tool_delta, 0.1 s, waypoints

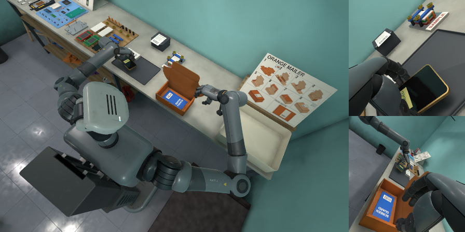R 218 742 476, -17 97 19, -69 -25 67, 35, tips 17 21 124, 26 73 125, 6 73 125, -15 73 121. L -258 923 890, 1 100 0, -74 1 -68, 67, tips 16 -3 124, 27 -86 125, 6 -86 125, -16 -84 121. Base. Camera 1775, 9 89 44, 100 -10 0

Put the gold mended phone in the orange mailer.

R500499501500500500501t500500500i500500500m500500500r500499500 L524504494500500500486t501477499i499510500m500507499r500502500 B500500500
